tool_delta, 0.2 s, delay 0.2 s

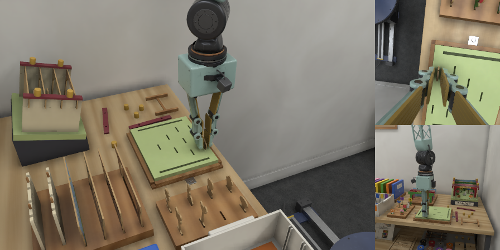R 48 584 737, 0 100 0, -92 0 -40, 15. Base. Camera 639, 0 59 81, 100 -1 0

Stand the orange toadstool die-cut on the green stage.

R500500494 B500500500
